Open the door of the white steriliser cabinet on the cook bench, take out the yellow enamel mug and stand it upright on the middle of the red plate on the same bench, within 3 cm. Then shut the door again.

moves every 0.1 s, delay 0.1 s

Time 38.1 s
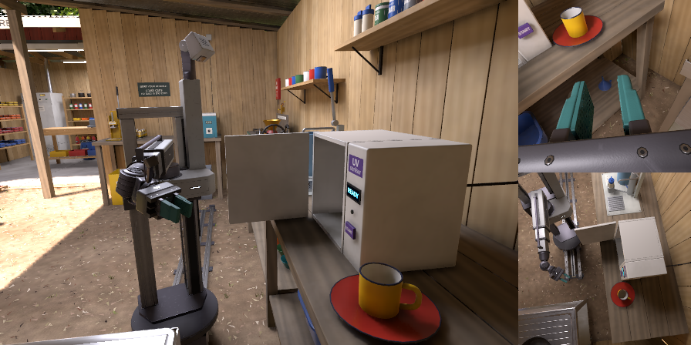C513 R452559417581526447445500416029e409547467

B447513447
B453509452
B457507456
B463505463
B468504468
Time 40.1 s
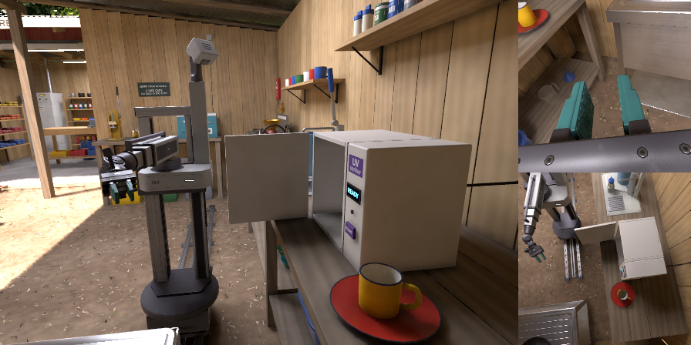C513 R406560454550528418415500448029e382547518

R530503525502516501500
R527502520501514500500
R525502518501513500500
R525502518501512500500
R524502517501512501500
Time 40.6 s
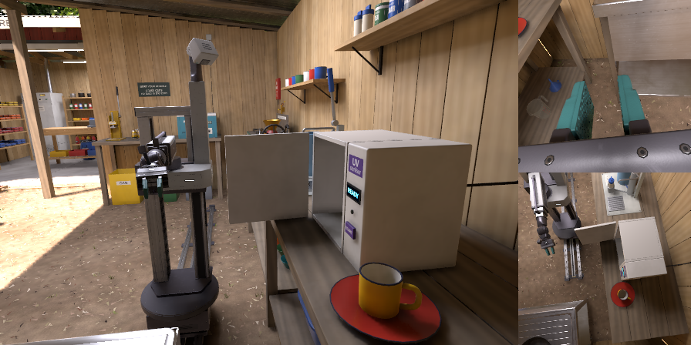C513 R422561466526530408404500472029e403547535

R524502517501513501500
R528502522501515500500
R532501528501518500500
R533501535500519500500
R533501541500518500500
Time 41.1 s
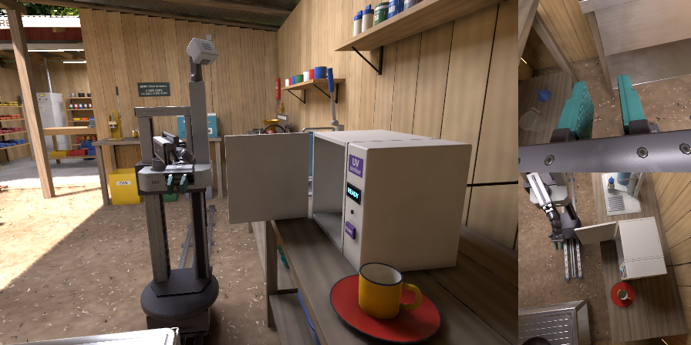C513 R437562477503532405400500497029e424547545

R530501545501515500500
R527502547501513500500
R525503549502511500500
R525503549502509500500
R527503547502507500500
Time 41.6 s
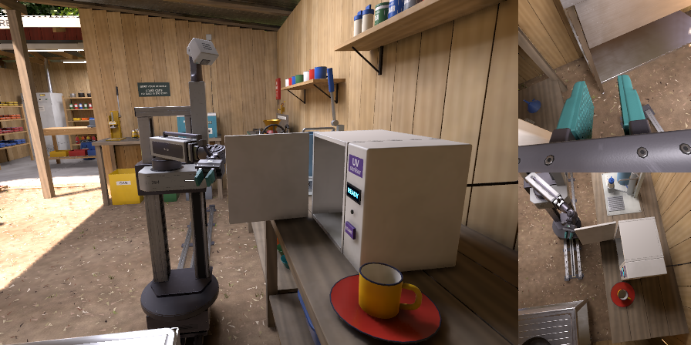C513 R453563501478533408403500523029e445547562

R530503545502506499500
R538504535502502499500
R544504522503499500500
R543504504503497500500
R536503487502495500500
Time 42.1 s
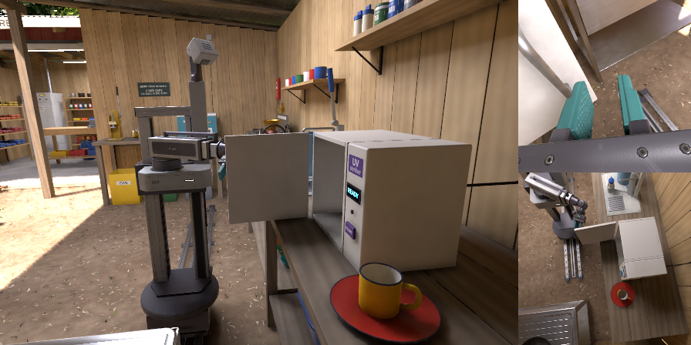C513 R471564521472535410404500530029e462547576

R519502476
R504502473
R496501476
R495501481
R497500489
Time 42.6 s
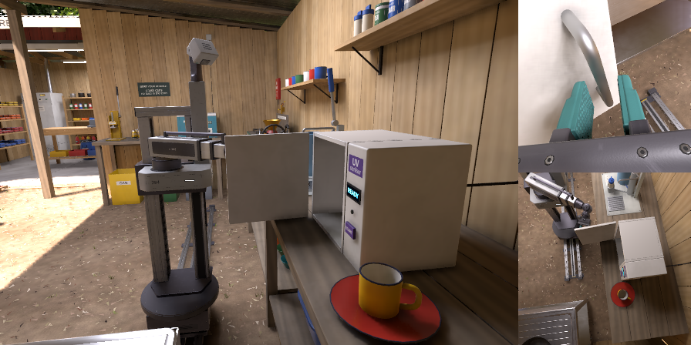C513 R479565510476536410403500526029e469547566

hold
R500500500
hold
R500500500500500500471
hold
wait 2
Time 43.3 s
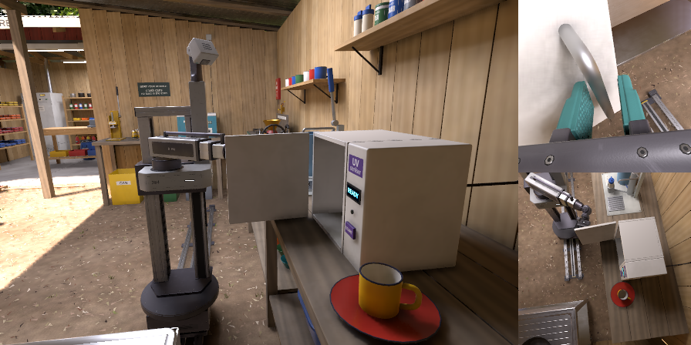C513 R479565509476536410403500525029e469547565

hold
hold
hold
hold
hold
R501500497500498500500
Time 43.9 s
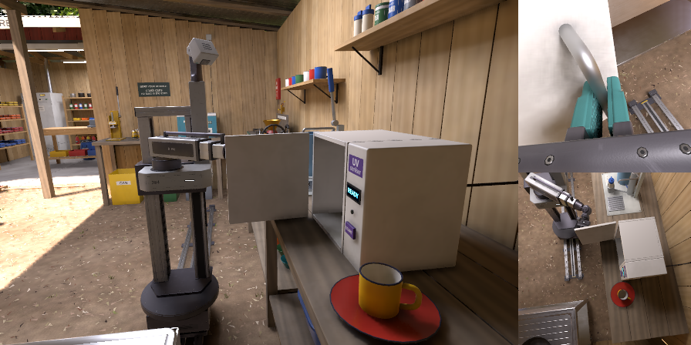C513 R479565509476536410403500525010e469547565

R501500492500496500500
R502500488500494500500
R503500486500493500500
R503500483500491500500
R504500481500490500500
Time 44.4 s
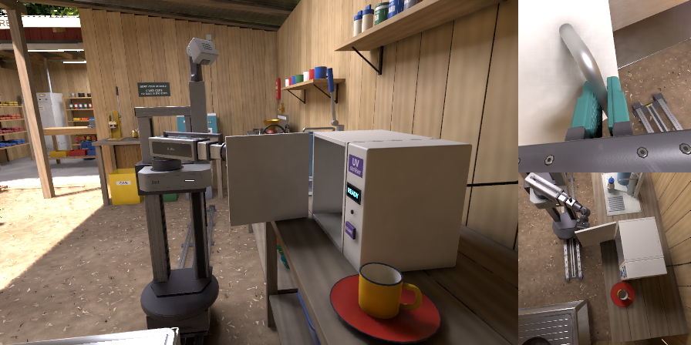C513 R480565503485536408401500517010e467547562

R506500479500489500500
R507500477500488500500
R509501474500486500500
R511501472500485500500
R514501470500484500500
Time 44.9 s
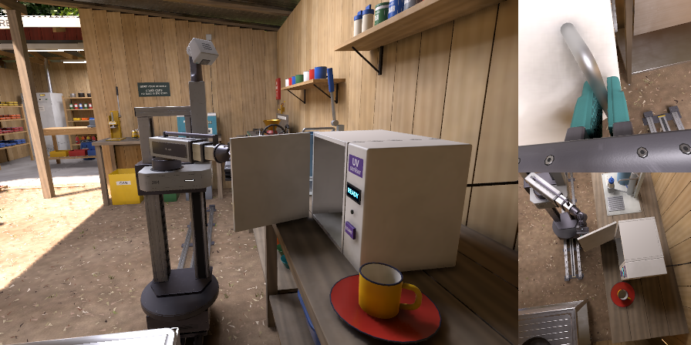C513 R483565491505537407400500494010e462547553

R516501469500483500500
R519501468501482500500
R522502468501481500500
R524502469501481500500
R526502469501481500500
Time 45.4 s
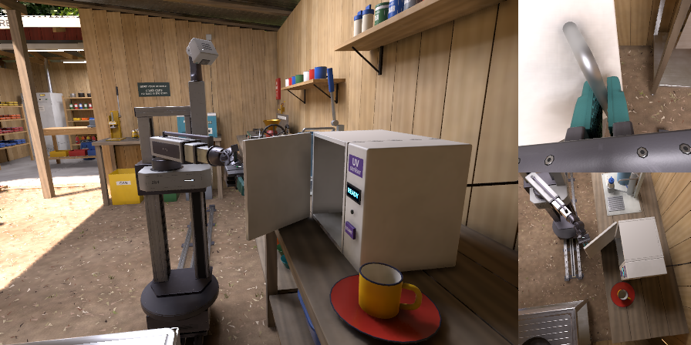C513 R493564475536537414408500462010e459547537

R528502471501481500500
R530502472501482500500
R532502475501482500500
R534502476501481500500
R535501479501481500500
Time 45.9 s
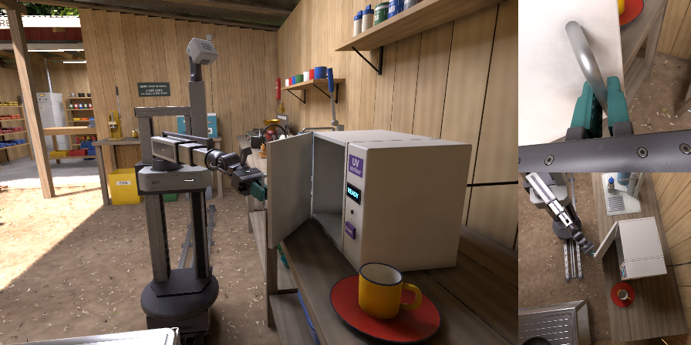C513 R507564461563536431426499432010e461547516

R536501481501482500500
R536501483501482500500
R536501486501482500500
R534501489501483500500
R532501491501485500500
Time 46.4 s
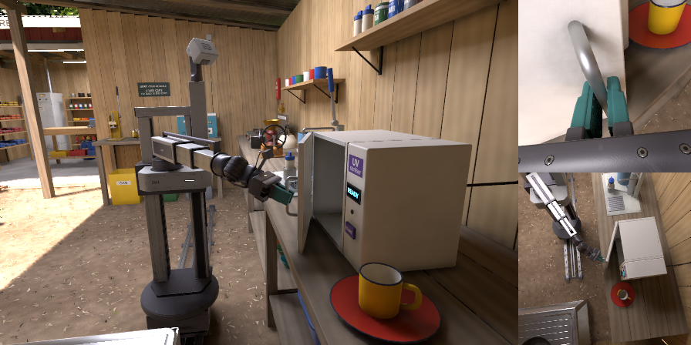C513 R525564452582536456453499412010e470547495

R529501493501486500500
R527501495501487500500
R524501497501488500500
R522500498501489500500
R519500498501491500500
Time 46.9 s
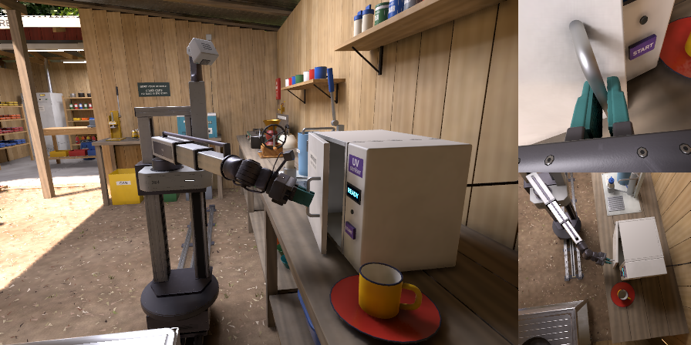C513 R539565449590536477476499403010e480547481

R517500499501492500500
R514500499501493500500
R512500499501494500500
R509500500501496500500
R506500500501497500500
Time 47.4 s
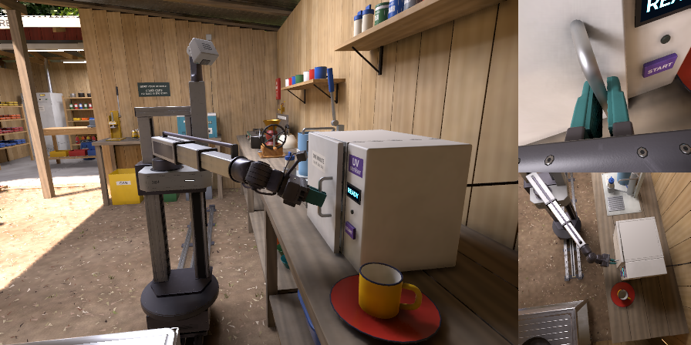C513 R547565449592536489488499401010e487547474

R503500499
hold
hold
R500500500500500500500
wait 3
R500500500500500500540
R500500500500500500540
R500500500500500500540
R500500500500500500540
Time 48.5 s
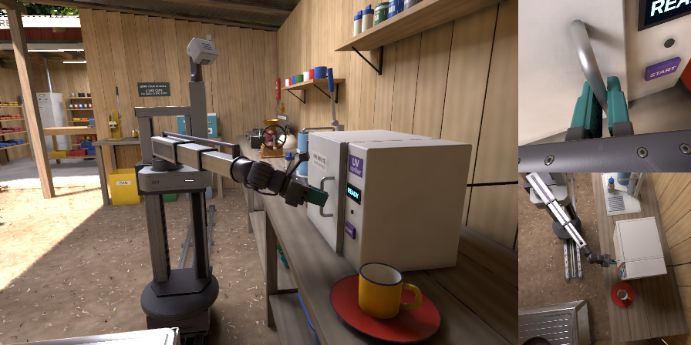C513 R547565449593537491490499400013e488547473

R500500500500500500533
hold
hold
hold
R498500500
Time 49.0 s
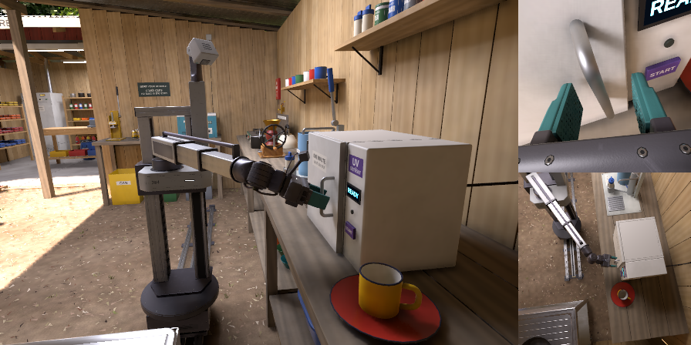C513 R547565449593537491490499400055e488547473

R490500501
R479500501
R466500502
R457500503
R454500504
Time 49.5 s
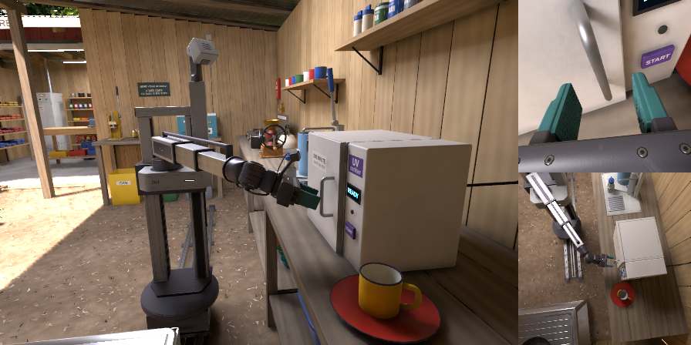C513 R539565449593537490490499401055e480547474

R456500504
R465500503
R476500502
R488501501
R496501500
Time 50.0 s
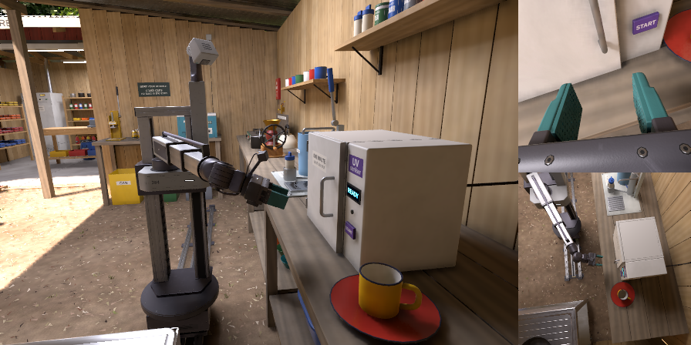C513 R519565451593536490490499401055e462547477

hold
hold
hold
hold
hold
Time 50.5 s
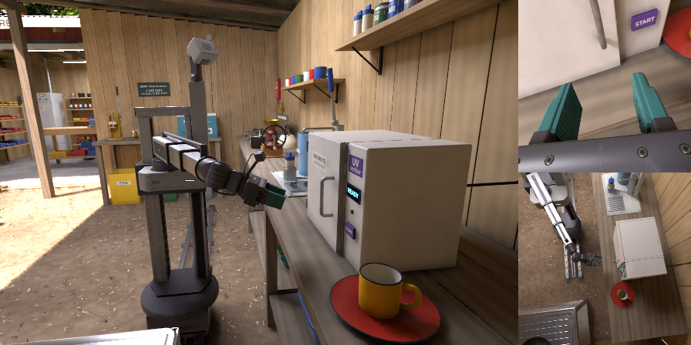C513 R518565451592537491490499401055e461547478

hold
hold
hold
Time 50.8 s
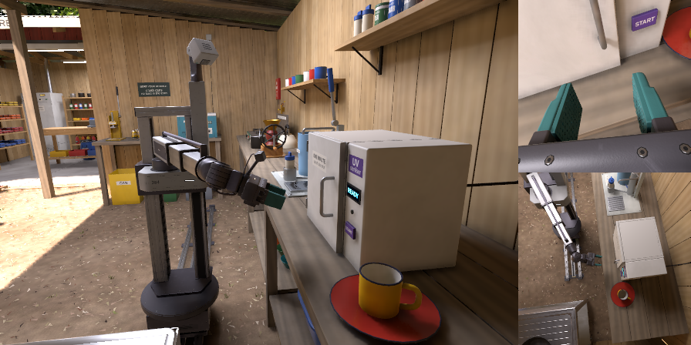C513 R518565451592537491490499400055e461547478

hold
hold
hold
R500500500
done
